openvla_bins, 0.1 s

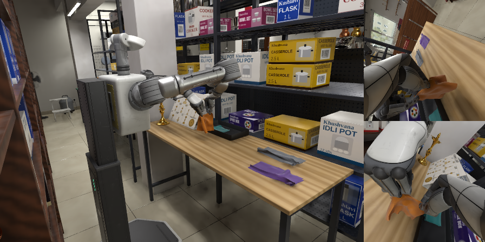R 189 -59 1592, 2 96 26, -48 -22 85, 0, tips 18 44 133, 18 59 134, 7 49 68, -11 46 60. L 128 -44 1554, 43 77 48, -54 -21 82, 0, tips 17 -43 136, 18 -58 136, 7 -49 68, -11 -47 61. Base. Camera 597, -6 -96 -28

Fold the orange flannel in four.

127 128 128 128 128 128 0 128 128 128 128 128 128 128 128 128 128 128 128 127 128 128 128 128 128 0 128 128 128 128 128 128 128 128 128 128 128 128 134 123 128
